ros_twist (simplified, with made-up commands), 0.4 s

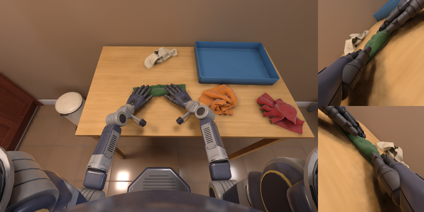R 522 -89 826, 32 20 -92, 78 49 38, 30, tips 56 104 74, 26 146 94, 5 152 104, -17 145 97, -40 123 85. L 508 90 829, 35 -16 -92, -85 37 -38, 29, tips 55 -104 74, 26 -144 97, 4 -153 102, -18 -145 97, -40 -122 86. Base. Head 0 60. Camera 99 0 1522, 50 0 -87, 0 -100 0

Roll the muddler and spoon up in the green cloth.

right_twist: {linear: {x: 0.012, y: 0.000, z: 0.000}, angular: {x: 0.00, y: 0.00, z: 0.00}}
right_gripper: {position: 0.028}
right_thumb: {thumb_x: 0.000, thumb_y: 0.000, thumb_z: 0.000}
right_index: {index_x: 0.000, index_y: -0.002, index_z: 0.002}
right_middle: {middle_x: 0.000, middle_y: 0.004, middle_z: -0.006}
right_ring: {ring_x: 0.000, ring_y: 0.000, ring_z: 0.000}
right_little: {little_x: 0.000, little_y: 0.000, little_z: 0.000}
left_twist: {linear: {x: 0.013, y: 0.002, z: 0.001}, angular: {x: 0.00, y: 0.00, z: 0.00}}
left_gripper: {position: 0.028}
left_thumb: {thumb_x: 0.000, thumb_y: 0.000, thumb_z: 0.000}
left_index: {index_x: 0.000, index_y: 0.000, index_z: 0.000}
left_middle: {middle_x: 0.000, middle_y: 0.000, middle_z: 0.000}
left_ring: {ring_x: 0.000, ring_y: 0.000, ring_z: 0.000}
left_little: {little_x: 0.000, little_y: 0.000, little_z: 0.000}
cmd_vel: {linear: {x: 0.000, y: 0.000}, angular: {z: 0.000}}
head: {pan: 0.00, tilt: 0.00}
